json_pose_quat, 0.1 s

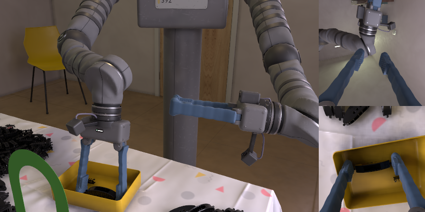R 667 -120 22, 25 -5 -97, -19 -98 0, 83. L 634 44 221, 0 -100 9, 98 2 21, 34. Camera 1203 93 436, -92 -14 -35, -15 99 0
{"right": {"position": [0.667, -0.120, 0.022], "rotation": [0.013, 0.987, -0.094, 0.130], "gripper": 0.083}, "left": {"position": [0.634, 0.044, 0.221], "rotation": [0.572, 0.525, 0.425, -0.465], "gripper": 0.034}}

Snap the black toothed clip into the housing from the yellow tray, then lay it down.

{"right": {"position": [0.666, -0.121, 0.053], "rotation": [0.001, 0.987, -0.094, 0.130], "gripper": 0.077}, "left": {"position": [0.634, 0.045, 0.221]}}
